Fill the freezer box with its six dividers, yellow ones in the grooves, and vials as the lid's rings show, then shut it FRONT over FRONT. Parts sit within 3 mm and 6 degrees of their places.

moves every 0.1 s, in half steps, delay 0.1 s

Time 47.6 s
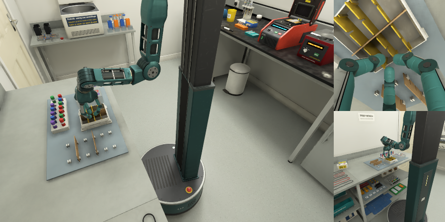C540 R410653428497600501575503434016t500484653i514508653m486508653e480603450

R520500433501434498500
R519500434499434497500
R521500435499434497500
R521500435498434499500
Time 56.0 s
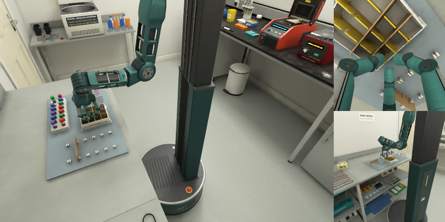C540 R408653424499600504565503424016t500484653i514508652m486508653e475602446

R491500434498432499500
R489500433498432499500
R489500433497434498500
R489500433497434498500
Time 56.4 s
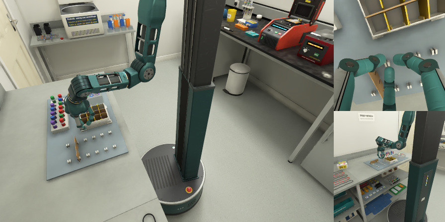C540 R406653409499600503594502466016t500484653i514508652m486508653e475602443

R491500434498434499500
R491500434498434499500
R490498435497436498500
R493500446497446498500
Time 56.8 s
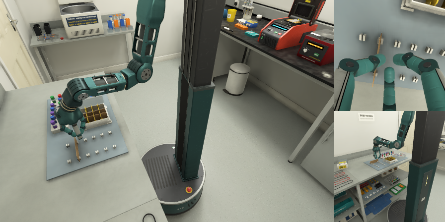C540 R404653393500600501598500522016t500484653i514508652m486508653e471600439

R493504461497458501500
R496518479497476501500
R500530493
R500530500
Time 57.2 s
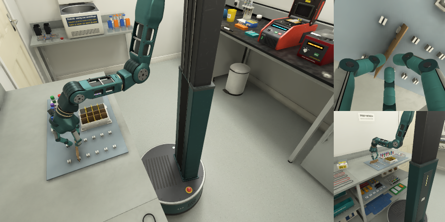C540 R403657387500600500591500541016t500484653i514508652m486508653e469600437

R500522500500500500500
R500512500
hold
hold
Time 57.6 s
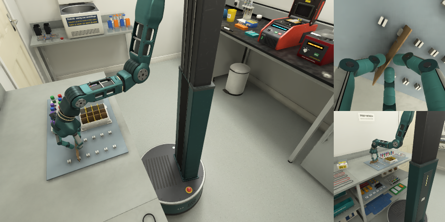C540 R403660387500600500591500541016t500484653i514508652m486508653e469600437

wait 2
R502500501t500503500i498499500m503498500
R502502501t500505500i496498500m505497500
Rt500505500
Rt500505500i496498500m505497500
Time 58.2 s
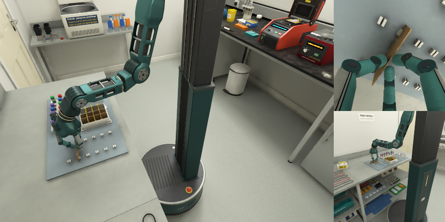C540 R403660387500600500591500541009t500488653i512507652m489506653e469600437

Rt500506500i496498500m505497500
Rt500500499i495497500m501499499
Ri495497500
Rt500505498i496498498m505497498
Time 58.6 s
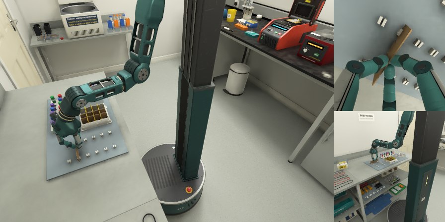C540 R403660387500600500591500541004t500488653i508505654m491505653e469600437

Rt500512495i492496494m511493494
R500498500t500516493i487492491m516490491
R500486500t500517492i485491489m517490489
R500470500m516490489
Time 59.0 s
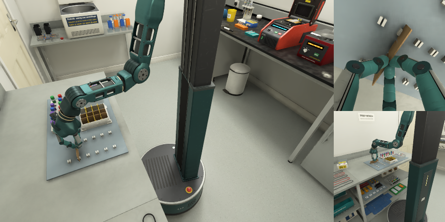C540 R403660387500600500591500541000t500490653i507504652m494504652e469600437

R500446500t500515492i486491490m516490489
R501432503i486491490m516490489
R499446509500506500500
R500472519500516500500
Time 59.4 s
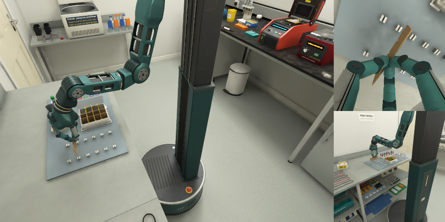C540 R403648387500600500591500541000t500491653i507504652m494504652e469600437

R500490542500532500500
R499498567499550502500i487491490m516489489
R501500583498560503500i487491491m516489489
R503500588498564503500i487491491m515489489
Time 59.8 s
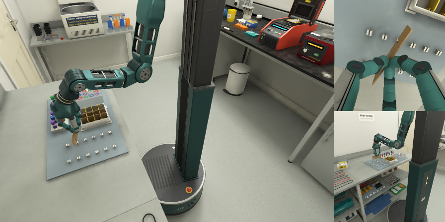C540 R403646398499600499599501513000t500491653i507504652m494504652e472601441

R502500590499568502500i487490491m515489489
R501500587499568502500i487490491m515489489
R499500586499566502500t500516492i487490491m515489489
R500502589499566502500i487490491m515489489
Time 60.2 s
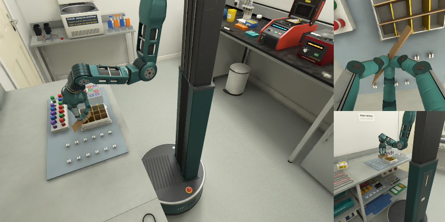C540 R404646418496600498593503462000t500491653i507504652m494504652e476603446

R500502589499566502500i487490491m515488489
R501502587499566502500i487490491m515488489
R501504583499562502500t500516491i488490491m515488489
R501506575499556502500i488490491m515488489
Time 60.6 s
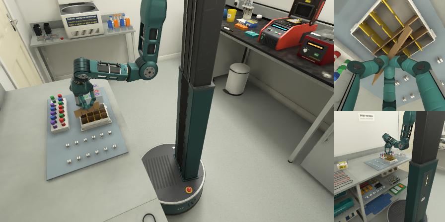C540 R404646437493600498563503422000t500491653i507504652m494504652e478603450

R501504552500540500500i488490491m515488489
R499502528500522500500i488489491m515488489
R498500511502508501500i488489491m515488489
Ri488489491m515487489
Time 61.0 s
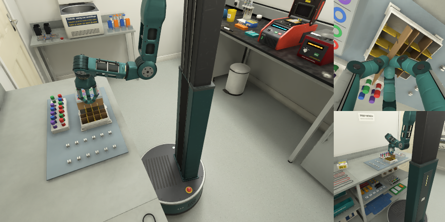C540 R404647447492600499541502409000t500491653i507504652m494504652e477603451

R501500498i488489491m515487489
Ri488489491m515487488
Ri488489491m515487488
R500504500502500504500i489489491m515487488
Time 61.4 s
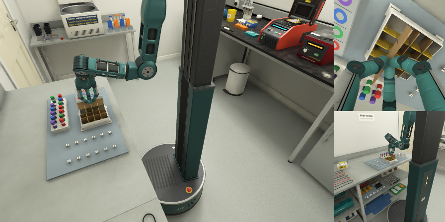C540 R404647447492600500541503409000t500491653i507504652m494504652e477603451

R498508499503498507500i489489491m515487488
R500514500i489489491m514487488
R500516500i489489491m514487488
R502518501i489489492m514487489
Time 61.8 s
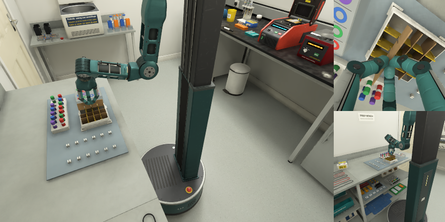C540 R404649447489599501542506409000t500491653i507504652m494504652e479603451

R500516500i489489492m514487489
R502512501i489489492m514487489
R503506502i489489492m514487489
R502506501i489489492m514487489
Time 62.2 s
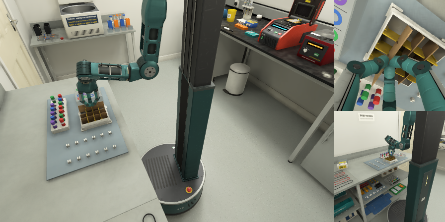C540 R404652447489599501542505409000t500491653i507504652m494504652e479603452

R498510499501500498500i490489492m514487489
R497512498503500495500i490489492m514487489
R495514497505500491500i490489492m514487489
R495512497502500492500i490489492m514487489
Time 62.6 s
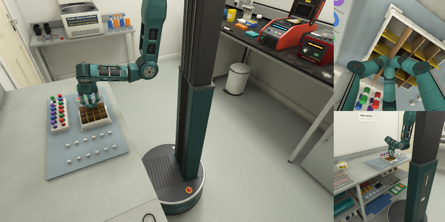C540 R404654447492600503542506409000t500491653i507504652m494504652e478603451

R497508498501500494500i490489492m514487489
R500506500i490489492m514487489
Ri490489492m514486489
Ri490488492m514486489
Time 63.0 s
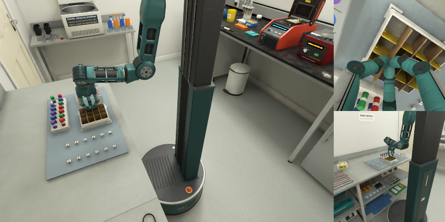C540 R403656447496600504542505409000t500491653i507504652m494504652e475603450

R500500500i490488492m514486489
Rt500512493i492492494m511490492
Rt500504498i498497498m504496498
R500498500t500499500i501500500m499500500
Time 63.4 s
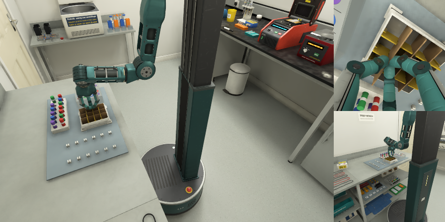C540 R403656447496600504542505409000t500490653i507504652m494504652e475603450

Rt500499500i501501500m499501500
Rt500499500i502501500m498501500
Rt500499500i502501500
R500498500t500495499i505503500m495503500
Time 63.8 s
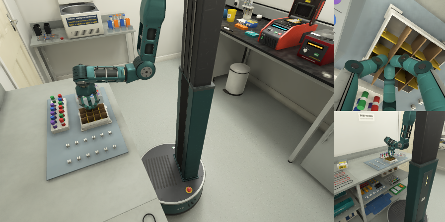C540 R403656447496600504542505409005t500488654i509505652m492505653e475603450

R500484500t500490498i509505500m490506500
R499468497
R493456481498496499500t500495500
R489456465496490495500t500499500
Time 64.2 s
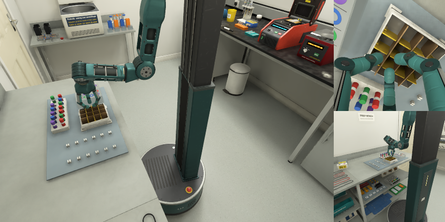C540 R403650445496600503543505410025t500478652i517510652m483510653e474602450

R487474459495490492500
R488492462495492492500t500501500
R493500477496494495500
hold
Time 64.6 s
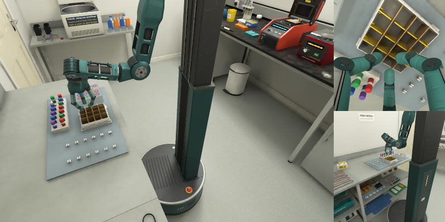C540 R400646438500600500548500413026t500479652i518510652m482511653e470601447

R502500501
hold
hold
hold
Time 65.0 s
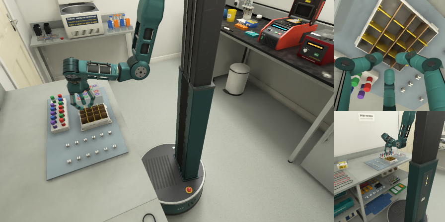C540 R401646438500600500549500413026t500479652i518510652m482511653e469601447

hold
R500498500e500508500
Re497518498
Re495526497
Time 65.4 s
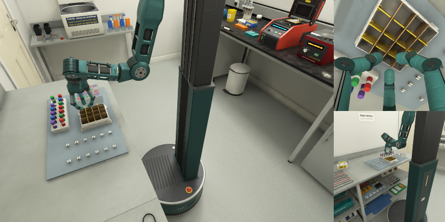C540 R401646438500600500549500413026t500479652i518510652m482511653e469602447

Re492530498
Re490532497
Re490534497
Re489532495
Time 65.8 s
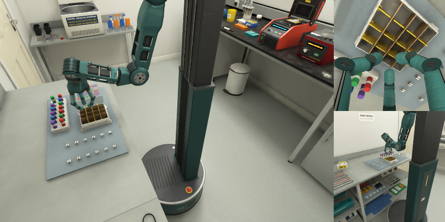C540 R401646438500600500549500413026t500479652i518510652m482511653e468608446

R500500500e489530495
Re490524497
Re495516497
hold
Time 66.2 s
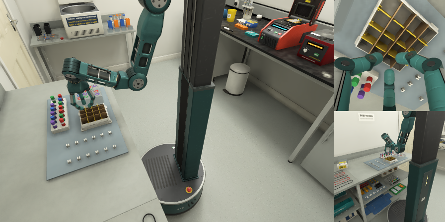C540 R401646438500600500549500413026t500479652i518510652m482511653e465615445

R500502500
hold
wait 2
R491500506
R479500515
